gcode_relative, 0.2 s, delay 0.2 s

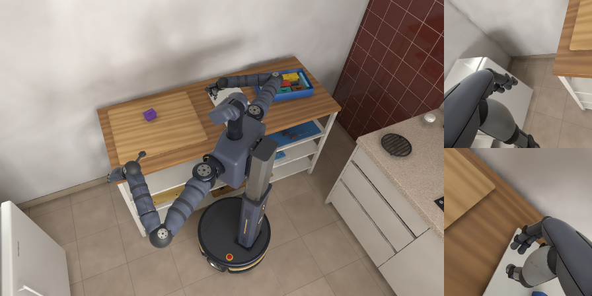R 469 -443 106, 0 0 -100, 87 -50 1, 24, tips 15 27 124, 23 66 126, 6 66 126, -10 40 66, -22 39 59. L 418 414 243, 0 0 -100, -99 -15 0, 96, tips 15 12 123, 21 -106 124, 4 -106 125, -13 -107 122, -28 -104 102. Base. Camera -410 842 1572, 32 -52 -79, -84 -54 1

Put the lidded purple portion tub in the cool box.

T1 G91 G1 X39.3 Y42.2 Z-0.5 A0.0 B0.3 C1.2 S23.3
